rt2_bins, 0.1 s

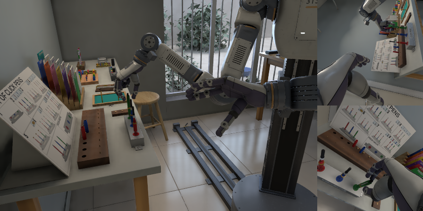R 329 -644 130, 0 -1 -100, 56 -83 0, 23, tips 15 28 124, 24 66 125, 6 66 125, -10 40 66, -21 39 59. L 563 -298 208, 48 -71 -52, 51 71 -49, 96, tips 15 12 123, 21 -106 124, 4 -106 125, -13 -107 122, -28 -104 102. Base. Camera 1085 -207 453, -85 -35 -39, -36 93 -4

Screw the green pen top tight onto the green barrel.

0 127 128 128 128 128 150 194 128 128 128 128 128 128 128 128 128 128 128 128 128 128 128 128 128 128 128 128 128 0 128 128 128 128 128 128 128 128 128 128 128 128 128 128 128 128 128 128
